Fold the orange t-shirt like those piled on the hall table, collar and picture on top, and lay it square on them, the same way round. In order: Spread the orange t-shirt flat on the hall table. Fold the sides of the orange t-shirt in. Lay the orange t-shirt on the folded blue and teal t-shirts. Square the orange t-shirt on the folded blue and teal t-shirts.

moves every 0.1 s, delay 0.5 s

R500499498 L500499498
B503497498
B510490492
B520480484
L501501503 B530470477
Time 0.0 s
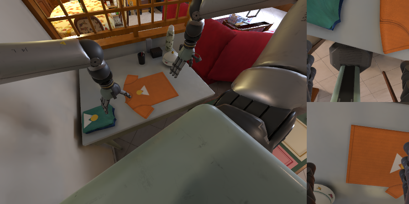C558 R547607382500600500418500443126t500425645i523574647m500574647r477574647e593506329 L451621326500600499583500556126t500576645i523426647m500426647r477426647e406523272 E465557

B536462471
B540458468
B542456466
B540458468
B536463471
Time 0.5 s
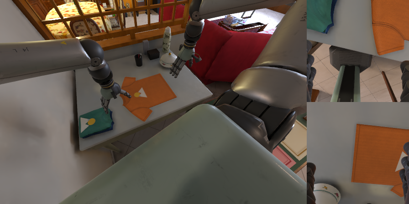C557 R548606383500600501418500443126t500425645i523574647m500574647r477574647e594506332 L451621327500600500582500557126t500576645i523426647m500426647r477426647e407524275 E465557

B530469475
B522477481
B512487490
hold
hold
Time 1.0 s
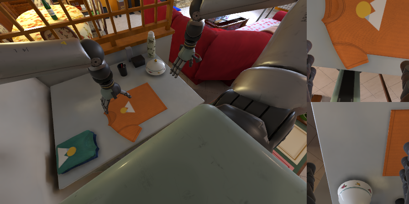C558 R547608381500600500418500443126t500425645i523574647m500574647r477574647e593506327 L451622325500600499583501556126t500576645i523426647m500426647r477426647e406523271 E465557

hold
hold
hold
hold
hold
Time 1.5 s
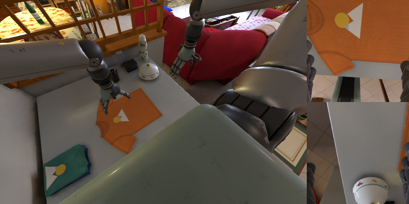C558 R547607381500600500418500443126t500425645i523574647m500574647r477574647e594506328 L451621325500600499583501556126t500576645i523426647m500426647r477426647e405523271 E465557

hold
hold
hold
E505500
E526499
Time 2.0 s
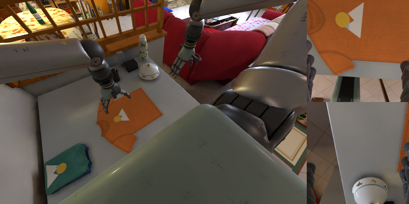C558 R547607381500600500418500443126t500425645i523574647m500574647r477574647e593506328 L451622326500600499583501556126t500576645i523426647m500426647r477426647e406523272 E465557

E558498
E589497
E608496
E610496
E593497
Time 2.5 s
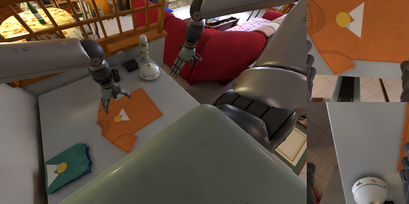C558 R552607380500600500416500445126t500425645i523574647m500574647r477574647e596506326 L454621327500600499584501554126t500576645i523426647m500426647r477426647e408523275 E467557

E560498
hold
hold
hold
hold
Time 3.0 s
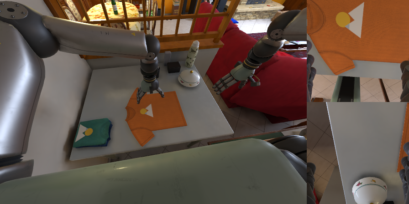C557 R619607334500600500400500494126t500425645i523574647m500574647r477574647e631506265 L508622338500600499600500505126t500576645i523426647m500426647r477426647e442524316 E497556

hold
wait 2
R500499499
R502499498
R505499497501500500500
R508500496502501501500
